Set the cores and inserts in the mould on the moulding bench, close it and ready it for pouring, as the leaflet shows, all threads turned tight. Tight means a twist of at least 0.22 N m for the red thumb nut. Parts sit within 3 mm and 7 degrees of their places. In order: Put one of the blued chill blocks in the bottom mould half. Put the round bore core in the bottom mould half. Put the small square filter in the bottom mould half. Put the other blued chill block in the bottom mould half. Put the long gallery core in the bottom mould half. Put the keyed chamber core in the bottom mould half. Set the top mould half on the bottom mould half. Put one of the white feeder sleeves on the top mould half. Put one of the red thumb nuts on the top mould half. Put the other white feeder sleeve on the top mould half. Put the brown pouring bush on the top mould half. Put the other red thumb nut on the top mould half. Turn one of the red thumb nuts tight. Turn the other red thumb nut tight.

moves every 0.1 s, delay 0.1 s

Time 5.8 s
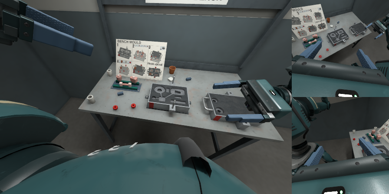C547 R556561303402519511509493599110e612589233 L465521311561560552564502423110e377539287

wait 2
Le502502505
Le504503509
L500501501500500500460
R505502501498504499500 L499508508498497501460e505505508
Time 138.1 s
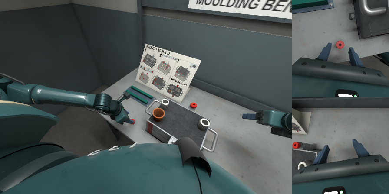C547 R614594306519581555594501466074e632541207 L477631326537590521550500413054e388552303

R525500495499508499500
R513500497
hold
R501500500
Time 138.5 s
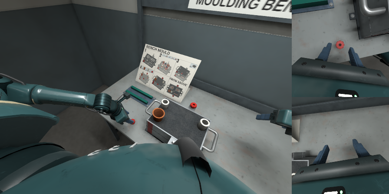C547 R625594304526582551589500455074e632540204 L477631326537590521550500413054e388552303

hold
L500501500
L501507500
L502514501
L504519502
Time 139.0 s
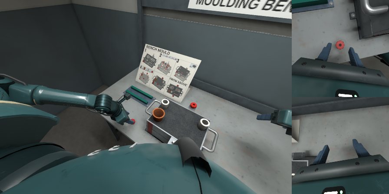C547 R625594304526582551589500455074e632540204 L477634326537590521550500413054e389553303

L504523502500500501500
L504521502
L504518502
L503513502
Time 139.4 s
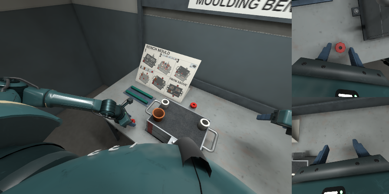C547 R625594304526582551589500455074e632540204 L479642327536591521550500413054e392557305

L502508501
L501504501
L500501500
hold
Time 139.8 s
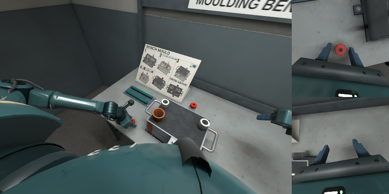C547 R625594304526582551589500455074e632540204 L480645327536591521550500413054e394560306

hold
L500500500500500500460
L500500500500500500460
L500500500500500500460
L500500500500500500460
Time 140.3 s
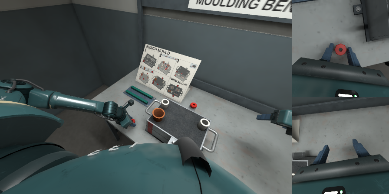C547 R625594304526582551589500455074e632540204 L480645327536591521550500413033e394560306

L500500500500500500467
hold
L500499500
L500493500
L500486500
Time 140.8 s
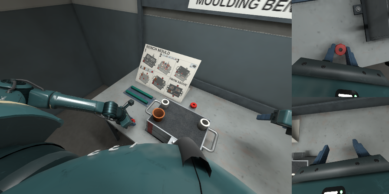C547 R625594304526582551589500455074e632540204 L480645327536591521550500413032e394560306

L501476499499502500500
L502466498499503500500
L503458496500505500500e492479499
L504452495500506500500
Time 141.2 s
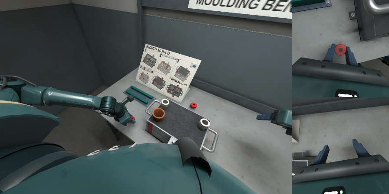C547 R625594304526582551589500455074e632540204 L480633327537591520547500412032e391553305

L506449494500507500500
L509450491499508500500
L516456485499510500500
L525463479500512500500
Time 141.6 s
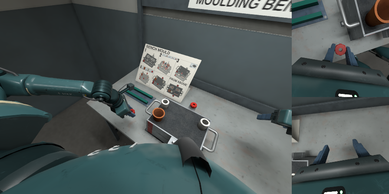C547 R625594304526582551589500455074e632540204 L483613325539591516539500408032e389546305

L533473474500513500500
L538483470500513500500e536497531
L540492468500513500500e542501532
L541498468500512500500e548506530
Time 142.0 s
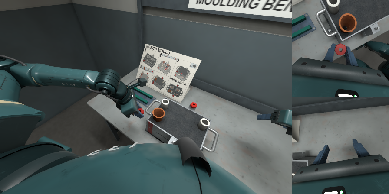C547 R625594304526582551589500455074e632540204 L496600314541591509521500402032e399545315

L541500468500512500500e552508527
L540501468500512500500e555508522
L540501468500511500500e555507518
L538503469499510500500e552507513
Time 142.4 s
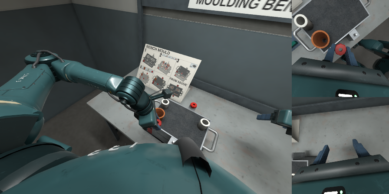C548 R625594304526582551589500455074e632540204 L514600299542591501502500400032e422548327

L531508475499508499500
L522513482500506499500
L512514490
L505514496500501500500
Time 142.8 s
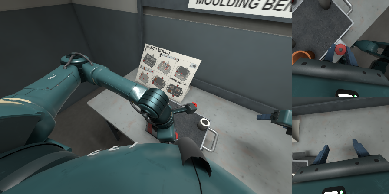C547 R625594304526582551589500455074e632540204 L528603288542591495490500401032e441552330

L501508499
L500503500
hold
hold
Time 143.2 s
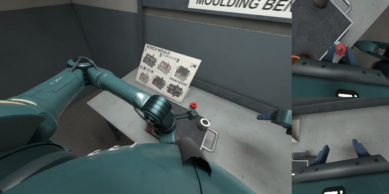C547 R625594304526582551589500455074e632540204 L529607287542591495489500401032e443554330

hold
L500502501
L500504501
L500506501
L500506501
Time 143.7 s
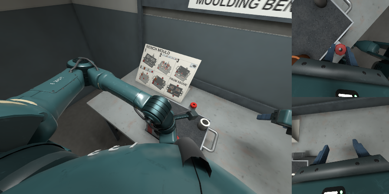C547 R625594304526582551589500455074e632540204 L529608287542591495489500401032e442555330

L500505500
L500505500
L500506500
L500506500
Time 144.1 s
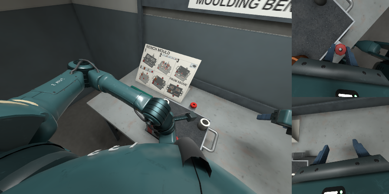C547 R625594304526582551589500455074e632540204 L529611288542591495489500401032e442557329

L501505500
L501505501
L501505501
L501504501
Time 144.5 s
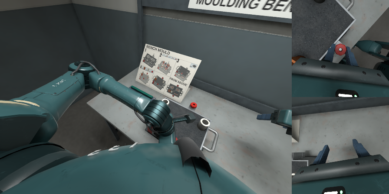C547 R625594304526582551589500455074e632540204 L529613288541591495488499401032e442558329

hold
hold
R500500501 L500500500500500500500
hold
hold
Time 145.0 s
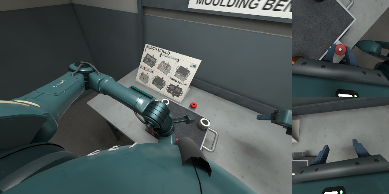C547 R625594304526582551589500455074e632540204 L529613287542591495488499401031e442558329

hold
R494501503499495500477 L501500500500500500519
R487501507497490501500
R480502511495484501500
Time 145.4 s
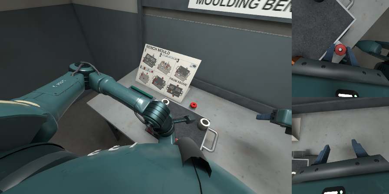C547 R623594305523583551592500460064e632540204 L529613287542591495488499401039e442558329

R475502513494479500500 L500499500
R471502515493475500500 L500494501
R468503516492472500500 L500489501500499500500
R468503516492471500500 L500486501500494504500
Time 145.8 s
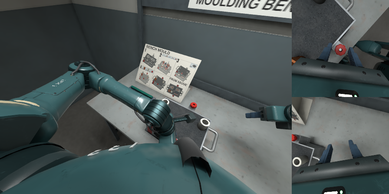C547 R612595311506588548600498493051e633542212 L529612288542591495489499401050e442558329

R468502515492471499500 L500485501499489508500
R469502515492471499500 L499491501498484511500
R470502514492471498500e496501536 L499497500497479514500
R471502513493471497500e494500536 L499499500497477516500
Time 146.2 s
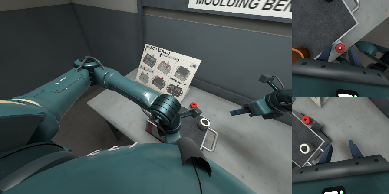C547 R598596317488593535593498537051e632544226 L529607288530595500509497400050e449554330

R474502513493471496500e492501536 L499498500497478515500
R474503513494471495500e489499539 L499498500498481513500
R474502513494471494500e487500538 L499499500498484511500
R475501512495471494500e485499537 L499499499499488509500
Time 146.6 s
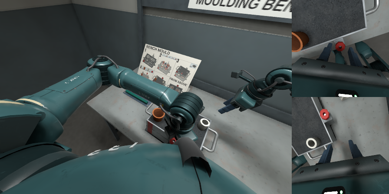C548 R584597324483597517563498577051e627544247 L529607288506600501542498409050e462553329

R476502513496471494500 L500499499499491506500
R476502513497471493500 L500500500499495503500
R476502514497471492500 L500500500500499501500
R476504514498471492500
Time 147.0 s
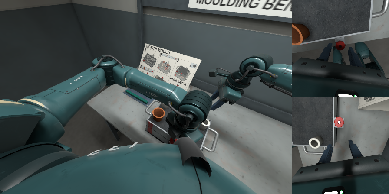C547 R574597329488599505524498597051e619543262 L529606288500600500550500413050e465552328

R477506514498472493500
R480508513499475493500
R483510511500479494500
R488511508500484496500
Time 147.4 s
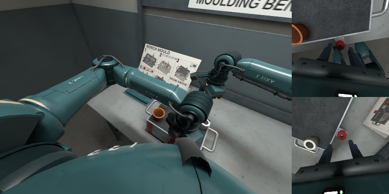C548 R565600334497600500489499599051e611543271 L529606288500600501550500413050e466552328

R491512506500489497500
R495508503500494498500
hold
hold
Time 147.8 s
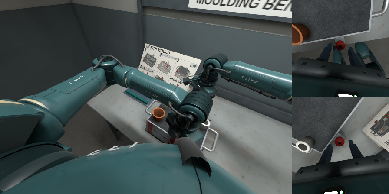C548 R562604336501600500474500597051e606544276 L529606288500600501550500413050e466552328

R501504499 L499504500
R501508499 L499508500
R501512499500500501500 L499511499499500500500
R501513499 L499513499
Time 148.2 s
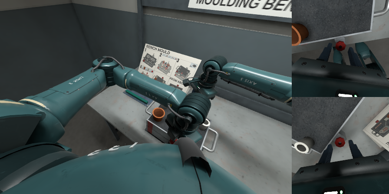C547 R562607336500600500475500597051e606545276 L528608288500600500550500413050e465553328

R501512499 L500512500
R500510499 L500510500
R500507500 L500507500
R500505500 L500505500
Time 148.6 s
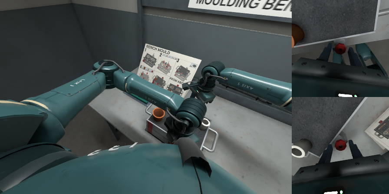C547 R562612336500600500475500597051e606548275 L528613288500600500550500413050e464556328

hold
R500501500
hold
L500500500
R500500500500500500460 L500500500500500500460
R500500500500500500460 L500500500500500500460
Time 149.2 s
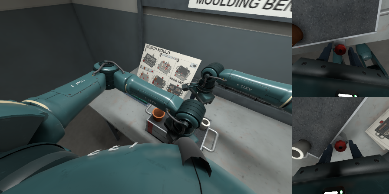C547 R562613336500600500475500597051e606548275 L528614288500600500550500413050e464556328

R500500500500500500460 L500500500500500500460
R500500500500500500463 L500500500500500500460
L500500500500500500467
hold
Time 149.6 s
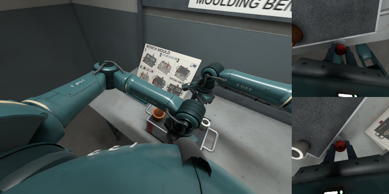C548 R562613336500600500475500597032e606548275 L528614288500600500550500413030e464556327

R500500499500503500500 L500500500500502500500
R500500499500514500500 L500500500500514500500
R500500499500528500500 L500500500500528500500
R500500499501540500500 L500500500500540500500
